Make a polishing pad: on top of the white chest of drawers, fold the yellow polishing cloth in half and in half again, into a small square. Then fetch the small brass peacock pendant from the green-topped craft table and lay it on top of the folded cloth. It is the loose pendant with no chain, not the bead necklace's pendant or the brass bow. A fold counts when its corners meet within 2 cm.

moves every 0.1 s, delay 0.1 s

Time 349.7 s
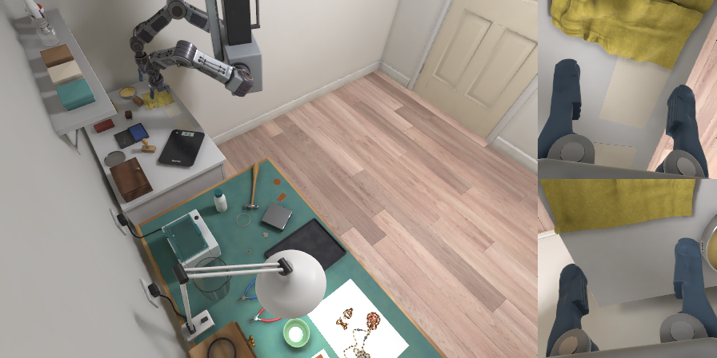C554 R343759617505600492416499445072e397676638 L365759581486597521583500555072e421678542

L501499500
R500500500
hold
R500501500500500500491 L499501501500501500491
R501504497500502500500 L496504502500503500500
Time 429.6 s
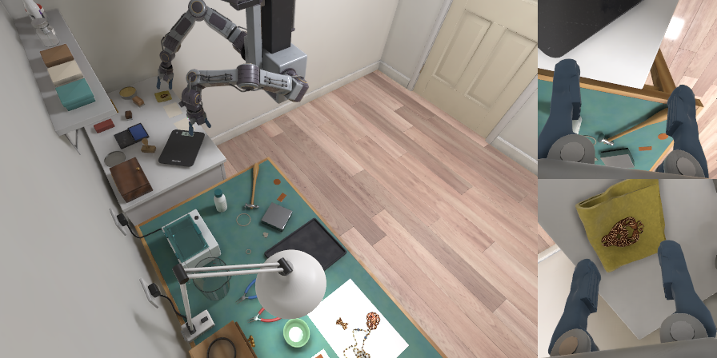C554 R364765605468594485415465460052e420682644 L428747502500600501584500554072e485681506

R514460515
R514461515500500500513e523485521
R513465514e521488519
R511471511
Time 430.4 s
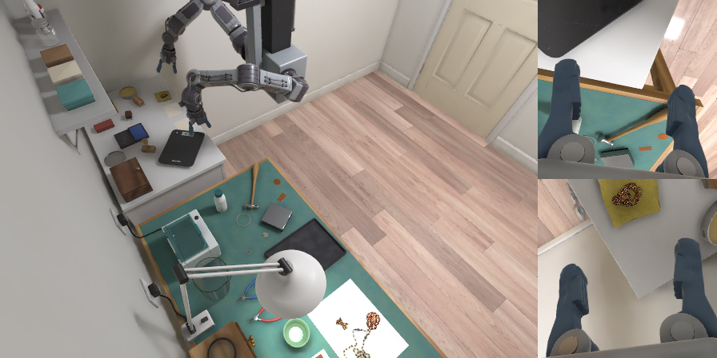C554 R371747612468594485415465460072e432674654 L428747502500600501584500554072e485681506

hold
hold
hold
hold
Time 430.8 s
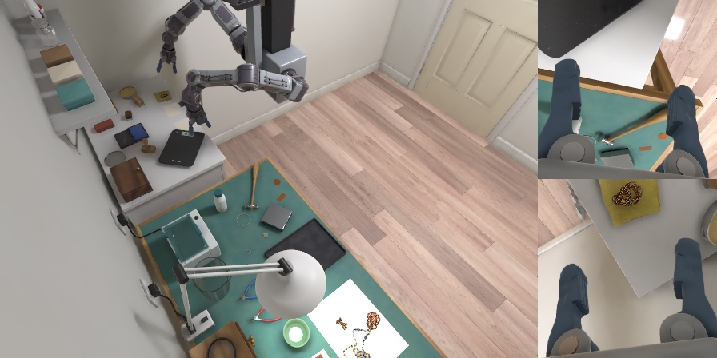C554 R371747612468594485415465460072e432673654 L428747502500600501584500554072e485681506

hold
hold
hold
hold
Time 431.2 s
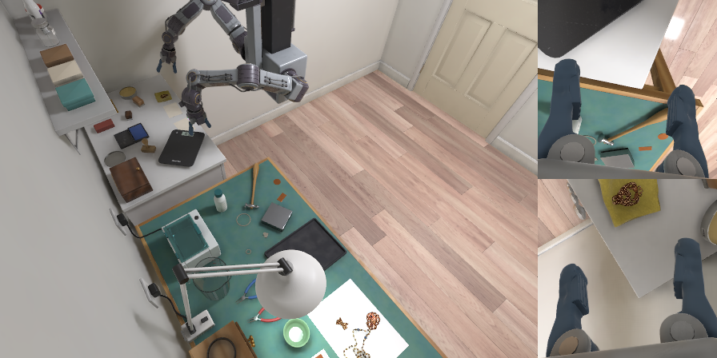C554 R371747612468594485415465460072e432673654 L428747502500600501584500554072e485681506

done
